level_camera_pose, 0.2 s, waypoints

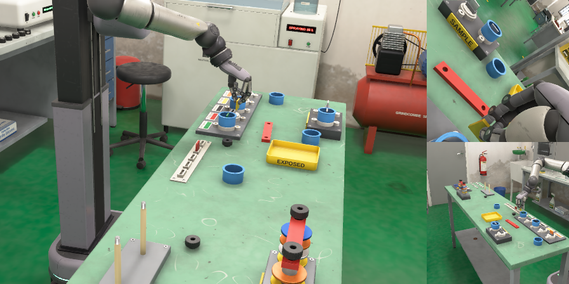R 101 472 1387, 1 100 -1, 97 -2 -24, 0, tips 13 33 104, 20 45 105, 5 45 105, -8 34 49. Base. Camera 576, 3 40 92, 100 -6 0
R525618597501600499597498476000t500500500i500500500m500500500r500500500 B500500500

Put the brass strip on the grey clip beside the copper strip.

R532618619502600499597498476000t502516493i498492496m500493496r500501498
